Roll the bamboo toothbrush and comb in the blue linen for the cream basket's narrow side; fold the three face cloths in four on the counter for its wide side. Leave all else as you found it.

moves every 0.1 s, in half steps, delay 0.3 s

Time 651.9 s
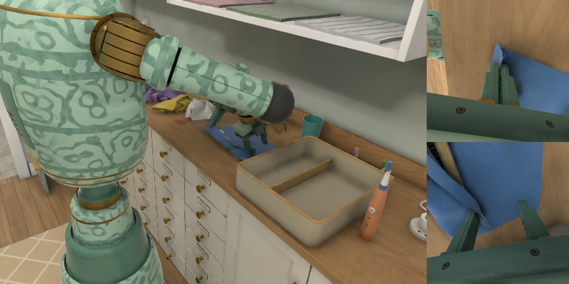C530 R547648493529594520580465550056e540574414 L508647532455586476576551541002e467575527

R492502512508500507500
R492502512509498505500
R490502511507500504500
R491502510507500504500
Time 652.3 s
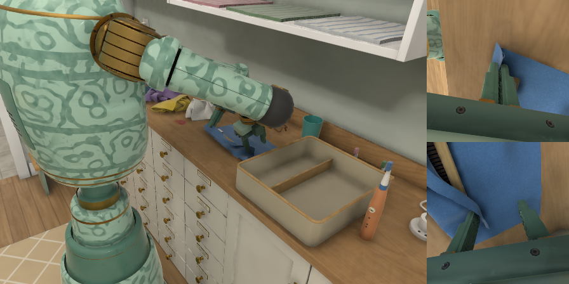C530 R546648495525594525581466547056e539576413 L508647532455586476576551541002e467575527

R493502510507500504500
R493502510507500504500
R492502512507500504500
R492502512
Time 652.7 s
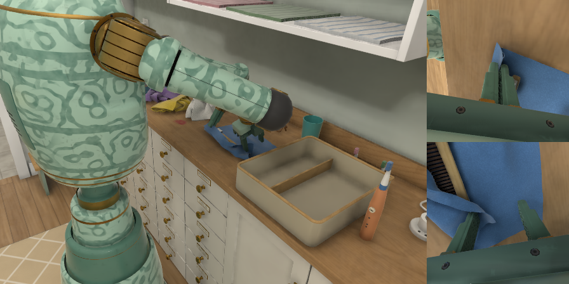C530 R544648498521593531582466546056e538577412 L508647532455586476576551541002e467575527

R491504510
R491504508
R493504508
R493504508
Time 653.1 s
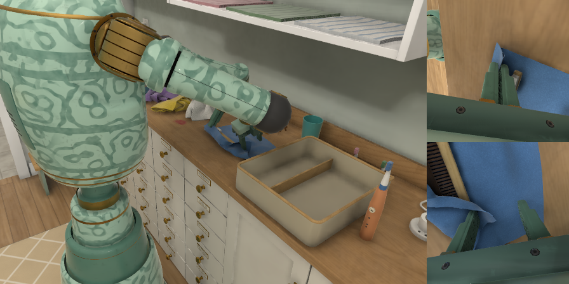C530 R543648500519592534583467544056e538578413 L508647532455586476576551541002e467575527

R493502508
R493502510
R493504510
R493504510
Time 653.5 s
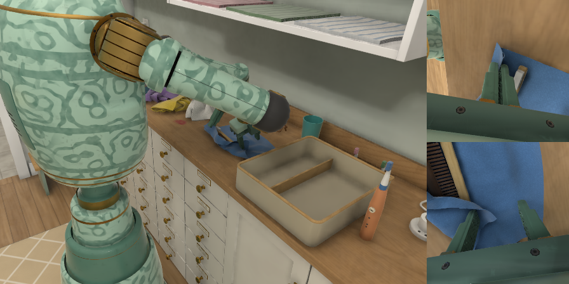C530 R541648502519592534583467544056e538579415 L508647532455586476576550541002e467575527

R493504508
R493504508
R493504510
R493504510
